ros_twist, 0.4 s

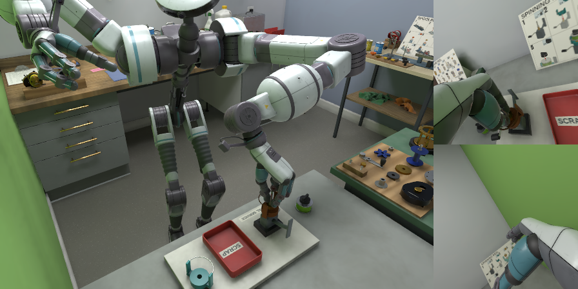R 593 -349 518, 57 73 -38, 82 -54 19, 119, tips 21 -14 152, 30 130 154, 6 130 155. L 728 47 129, 2 -1 -100, -80 -60 -1, 0, tips 15 -43 153, 25 -67 155, 9 -54 86. Base. Camera 1271 -335 735, -78 31 -54, 37 93 0

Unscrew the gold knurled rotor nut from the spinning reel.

right_twist: {linear: {x: 0.000, y: 0.000, z: 0.000}, angular: {x: 0.00, y: 0.00, z: 0.00}}
right_gripper: {position: 0.119}
right_thumb: {thumb_x: 0.000, thumb_y: 0.000, thumb_z: 0.000}
right_index: {index_x: 0.000, index_y: 0.000, index_z: 0.000}
right_middle: {middle_x: 0.000, middle_y: 0.000, middle_z: 0.000}
left_twist: {linear: {x: -0.001, y: 0.000, z: 0.049}, angular: {x: 0.01, y: 0.00, z: -0.55}}
left_gripper: {position: 0.002}
left_thumb: {thumb_x: -0.001, thumb_y: 0.009, thumb_z: 0.000}
left_index: {index_x: -0.003, index_y: -0.012, index_z: -0.001}
left_middle: {middle_x: 0.000, middle_y: 0.000, middle_z: 0.000}
cmd_vel: {linear: {x: 0.000, y: 0.000}, angular: {z: 0.000}}
